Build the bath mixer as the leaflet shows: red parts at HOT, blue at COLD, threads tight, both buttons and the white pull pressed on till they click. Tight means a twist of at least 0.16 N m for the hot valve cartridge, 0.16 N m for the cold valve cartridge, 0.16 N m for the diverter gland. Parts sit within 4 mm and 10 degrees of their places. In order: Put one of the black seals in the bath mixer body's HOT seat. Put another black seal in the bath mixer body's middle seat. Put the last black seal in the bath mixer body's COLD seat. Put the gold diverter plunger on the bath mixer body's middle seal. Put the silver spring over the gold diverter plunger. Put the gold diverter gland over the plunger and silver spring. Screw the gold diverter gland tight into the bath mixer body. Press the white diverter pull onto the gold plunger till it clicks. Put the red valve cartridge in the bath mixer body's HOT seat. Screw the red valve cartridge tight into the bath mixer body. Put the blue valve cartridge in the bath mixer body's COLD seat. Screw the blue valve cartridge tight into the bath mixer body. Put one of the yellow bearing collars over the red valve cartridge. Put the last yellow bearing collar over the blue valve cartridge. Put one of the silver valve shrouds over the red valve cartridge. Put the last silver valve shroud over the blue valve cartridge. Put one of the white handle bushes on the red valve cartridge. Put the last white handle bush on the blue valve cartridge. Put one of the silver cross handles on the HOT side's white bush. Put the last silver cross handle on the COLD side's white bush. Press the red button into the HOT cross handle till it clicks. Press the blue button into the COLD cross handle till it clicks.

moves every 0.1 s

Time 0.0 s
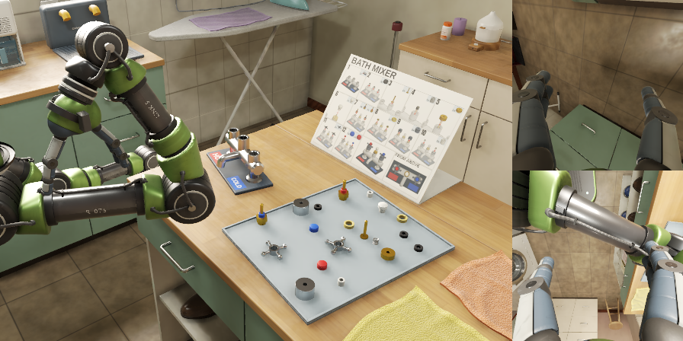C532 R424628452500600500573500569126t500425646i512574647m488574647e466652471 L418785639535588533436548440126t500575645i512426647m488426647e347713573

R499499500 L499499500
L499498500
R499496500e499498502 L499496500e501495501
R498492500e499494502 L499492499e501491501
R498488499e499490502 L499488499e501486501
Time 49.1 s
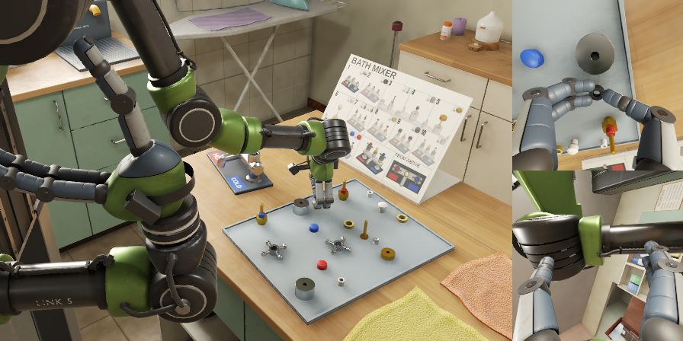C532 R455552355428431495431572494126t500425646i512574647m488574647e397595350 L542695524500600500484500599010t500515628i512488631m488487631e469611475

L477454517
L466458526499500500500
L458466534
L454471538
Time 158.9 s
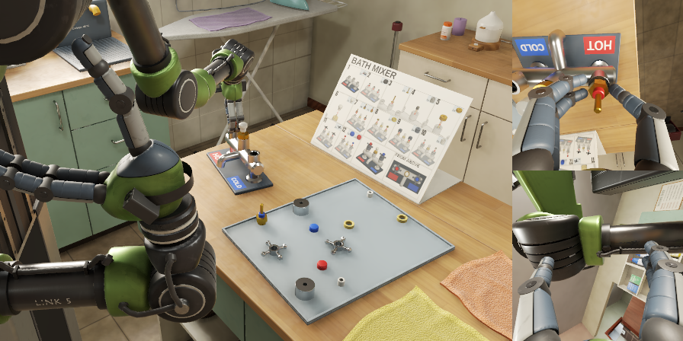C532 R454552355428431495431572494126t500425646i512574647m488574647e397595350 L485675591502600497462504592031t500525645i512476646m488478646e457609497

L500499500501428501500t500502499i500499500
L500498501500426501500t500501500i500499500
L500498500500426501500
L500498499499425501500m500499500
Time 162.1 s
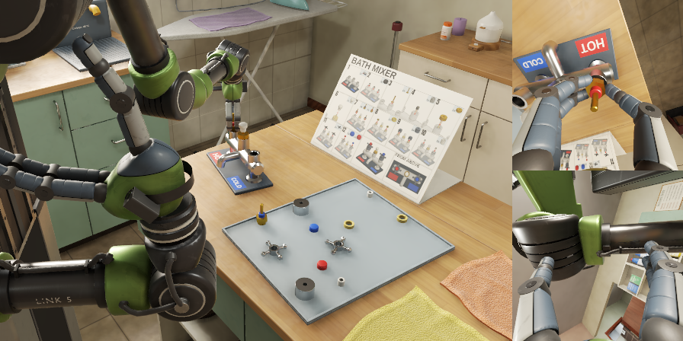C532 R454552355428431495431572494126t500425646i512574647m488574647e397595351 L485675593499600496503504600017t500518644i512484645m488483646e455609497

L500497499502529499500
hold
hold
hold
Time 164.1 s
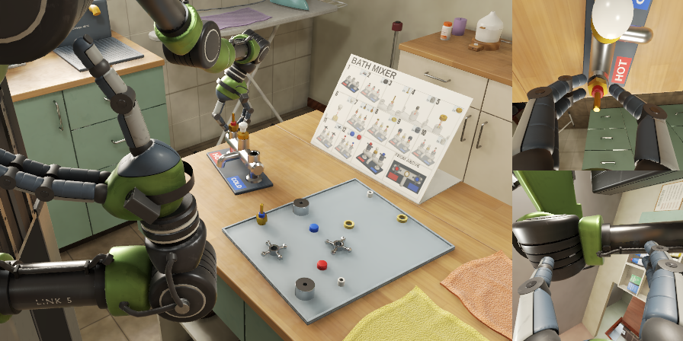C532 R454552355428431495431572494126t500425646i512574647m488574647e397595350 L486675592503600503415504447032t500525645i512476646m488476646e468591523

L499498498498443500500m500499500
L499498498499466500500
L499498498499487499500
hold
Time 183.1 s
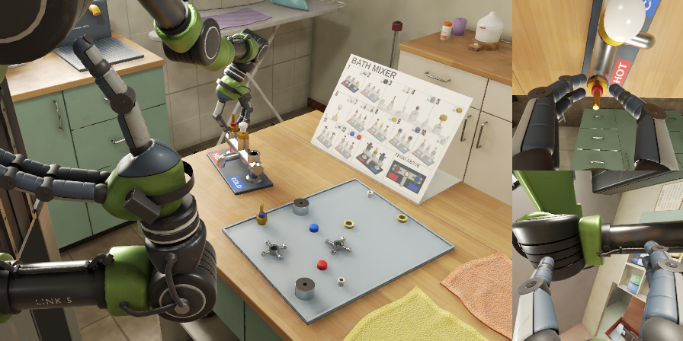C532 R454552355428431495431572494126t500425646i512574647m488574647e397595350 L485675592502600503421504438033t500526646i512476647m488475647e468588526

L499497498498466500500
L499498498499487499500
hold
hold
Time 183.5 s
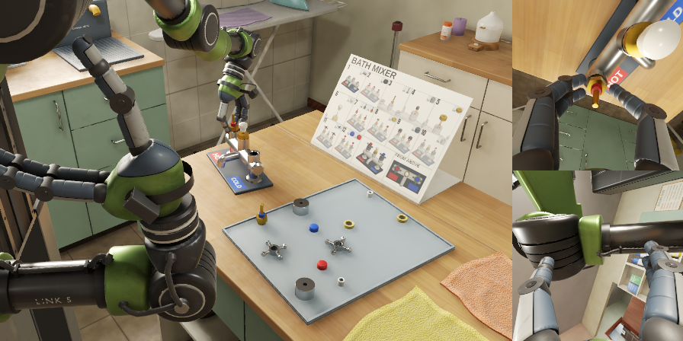C532 R454552355428431495431572494126t500425646i512574647m488574647e397595351 L485675592501600502443503418033t500526646i512475647m488475647e467585530

L500499499500501499500t500498500i500502500m500502500
L500499499500502500500t500490500i500510500m500506500
L500499499500504500500t500495500
L500499499500505500500t500495500i500505500m500506500
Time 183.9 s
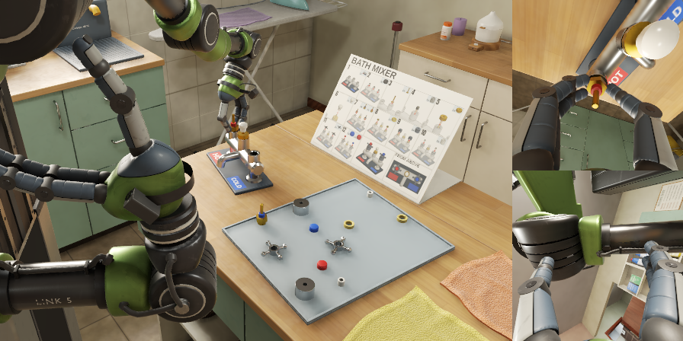C532 R454552355428431495431572494126t500425646i512574647m488574647e397595350 L485675592502600502441503419023t500520646i512481647m488480647e467584530

L500499499500508500500t500500499i500500499m500506500
L499499499500513500500t500491497i500507498m500505498
L499499499501531500500t500483494i500513496m500510496
L499499499501551499500t500484494i500513496m500509496
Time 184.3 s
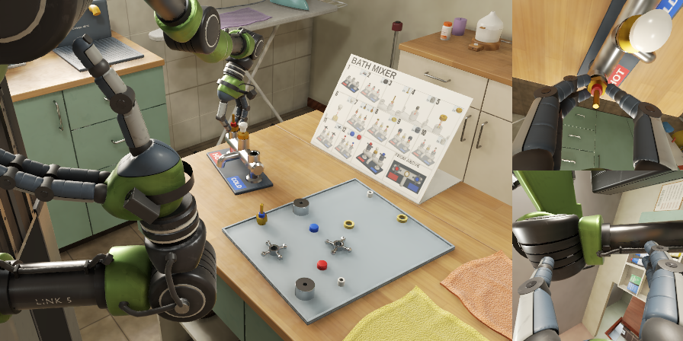C532 R454552355428431495431572494126t500425646i512574647m488574647e397595350 L485675592502600502429503430019t500519645i512482647m488484646e468586528

L500499499501566500500
L500498499501572500500t500485494i500514495m500509497
L500498499501574501500t500483493i500515494m500510496
L500498499501574501500t500482493i500516494m500511496
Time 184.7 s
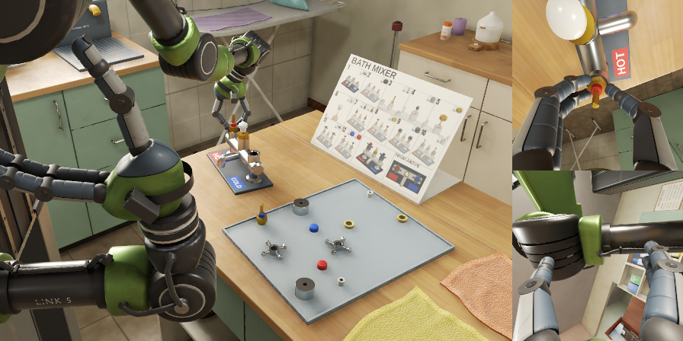C532 R454552355428431495431572494126t500425646i512574647m488574647e397595350 L485675592504600500400504502018t500518645i512482647m488484646e466597515

L500498498501574501500
L500498498501574500500
L500498498501574500500
L500498498501574500500
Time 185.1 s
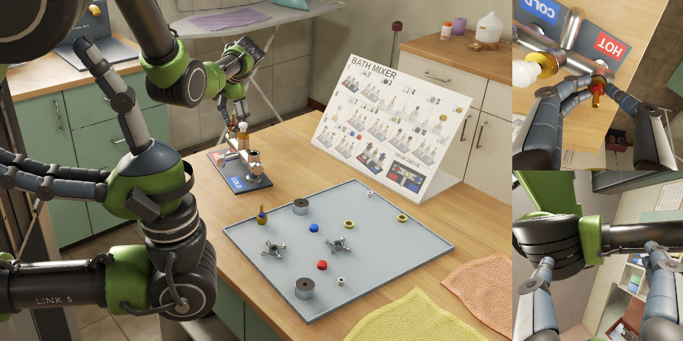C532 R454552355428431495431572494126t500425646i512574647m488574647e397595350 L485675592502600496437504577017t500518645i512483647m488485646e460606502

L500498498502571499500
L500498498502567499500
L499498498502550499500t500483493i500515495m500509497
L499498498502529499500
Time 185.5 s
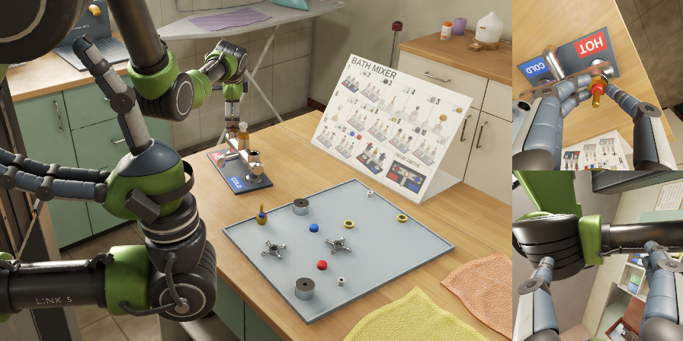C532 R454552355428431495431572494126t500425646i512574647m488574647e397595351 L486675592499600497509503599017t500519645i512483647m488485646e455610496

hold
Li500514494
Lm500508497
Lt500485494i500513495m500507497
L499498498500498499500t500493498i500506498m500503499
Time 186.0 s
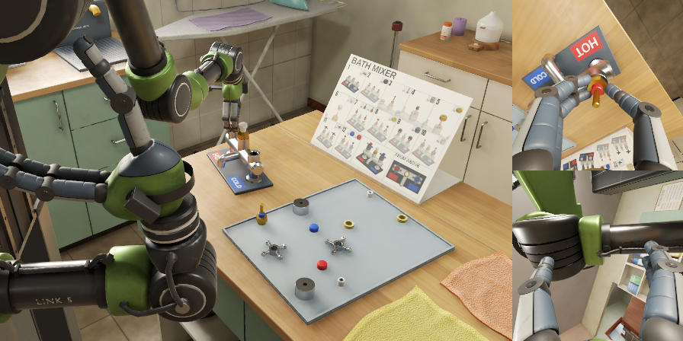C532 R454552355428431495431572494126t500425646i512574647m488574647e397595350 L486675592500600498519502598018t500519645i512483647m488485646e454610495

L499498498500497499500t500501500i500500501m500499500
L499498498500494500500t500502500i500498500m500498500
L499499499500491500500t500502500i500497500m500497500
L499499499499477500500t500503500i500496500m500496500
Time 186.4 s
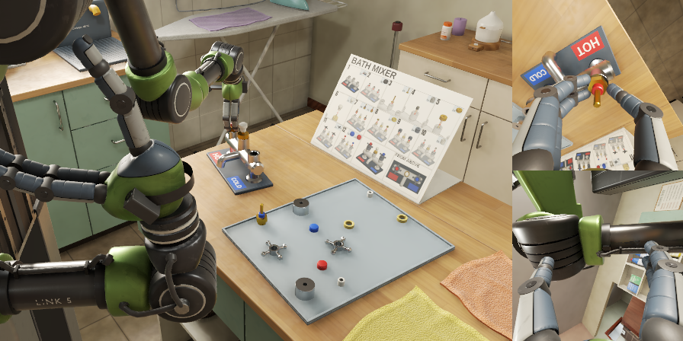C532 R454552355428431495431572494126t500425646i512574647m488574647e397595350 L486675592500600498514502599023t500522646i512481647m488482646e454610495

L499500499499460500500t500505500i500494500m500493500
L499499498499444500500t500505500
L500499499500434500500t500504499
L500498500501429501500t500501500
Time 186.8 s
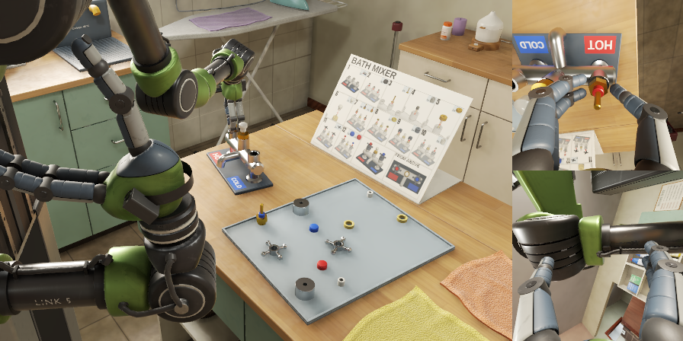C532 R454552355428431495431572494126t500425646i512574647m488574647e397595350 L485675592502600496459504591034t500527645i512476647m488476646e457608499

L500499500500427501500t500499500
L499498500500426501500
L499498499499426501500
L499498499499426501500
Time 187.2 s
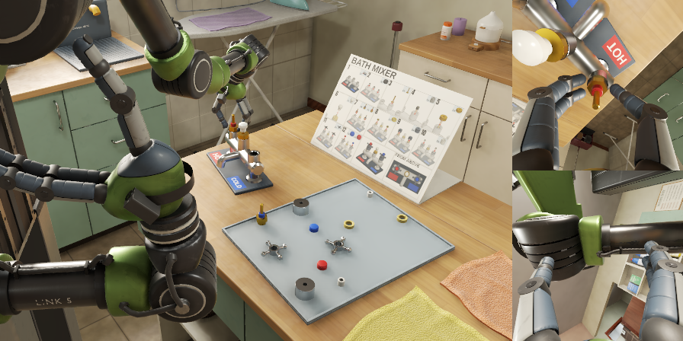C532 R454552355428431495431572494126t500425646i512574647m488574647e397595350 L485675592504600500404504528034t500526645i512475647m488476646e464601510

L499498498499427501500
L499498498499427500500
L499498498498427500500
L499498497498437500500
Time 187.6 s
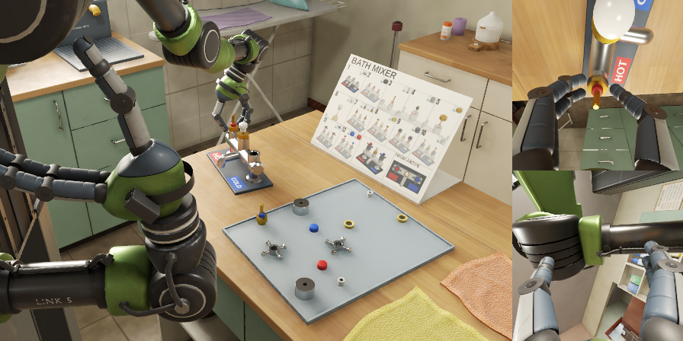C532 R454552355428431495431572494126t500425646i512574647m488574647e397595350 L485675592503600503416504445034t500526645i512475647m488476646e468590525

L499497497498460500500
hold
L500498499499495499500
hold
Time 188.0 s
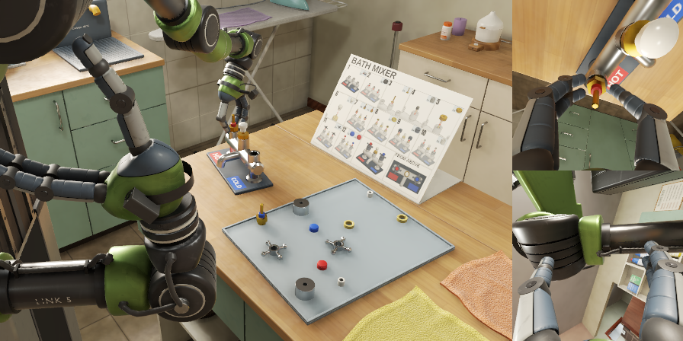C532 R454552355428431495431572494126t500425646i512574647m488574647e397595351 L485675592501600502440503420034t500526645i512475647m488476646e467585530

hold
hold
hold
L499499499500501500500t500493500i500506499m500507500
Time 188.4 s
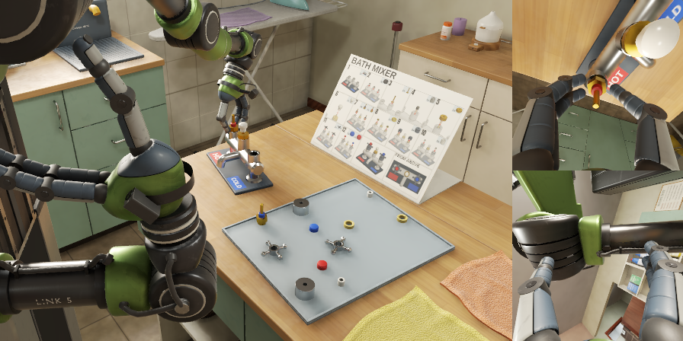C532 R454552355428431495431572494126t500425646i512574647m488574647e397595350 L485675592502600502441502420033t500526645i512475647m488476646e467584531

L499498498501502500500t500489500m500510500
L499498498501504500500t500495500i500505500m500504500
L500499498500505500500t500500499i500504500m500504500
L500499499500508500500t500501500i500504501m500499500
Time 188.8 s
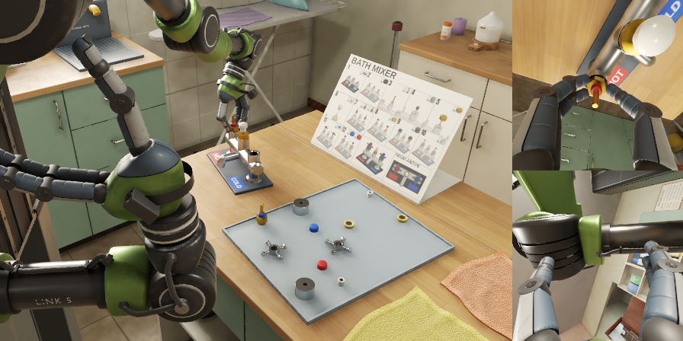C532 R454552355428431495431572494126t500425646i512574647m488574647e397595350 L485675592502600502437503422022t500521645i512481647m488481647e467585529

L500499499500513500500t500499500i500501500m500501500
L499499499500531499500t500489497i500506498m500507498
L499499499501551499500t500482493i500511495m500513495
L499499499501565500500t500485494i500509496m500511496
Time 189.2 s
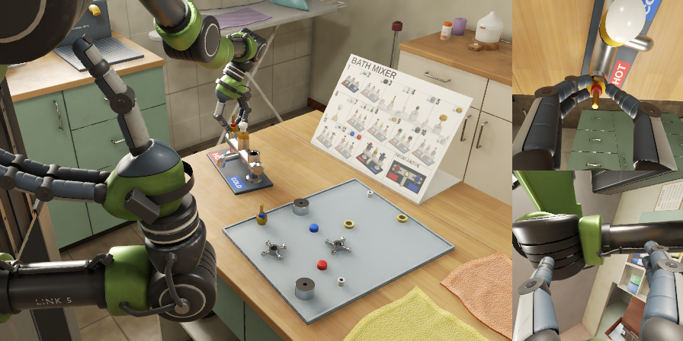C532 R454552355428431495431572494126t500425646i512574647m488574647e397595350 L485675592504600501412504453018t500519645i512484646m488483646e468589525

L499499499501571501500t500485494i500509497m500511496
L500498500501572501500t500484493i500510496m500513495
L500498500501573501500t500482493i500511496m500514495
L500498499501573500500t500480491i500512495m500516494
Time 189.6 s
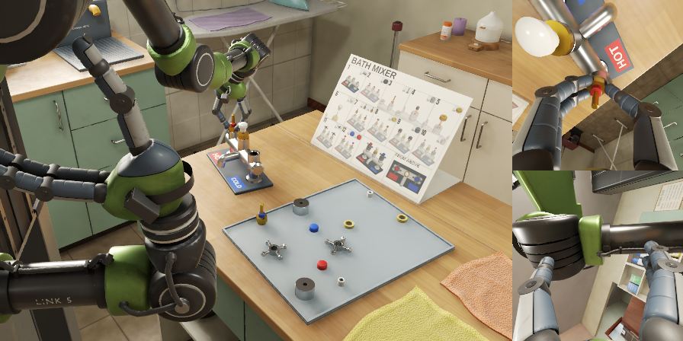C532 R454552355428431495431572494126t500425646i512574647m488574647e397595350 L485675592503600498406504535017t500518645i512485646m488483646e465600512

L500498499501574500500
L500498499502573500500
L500498499502573500500
L501498498502570499500
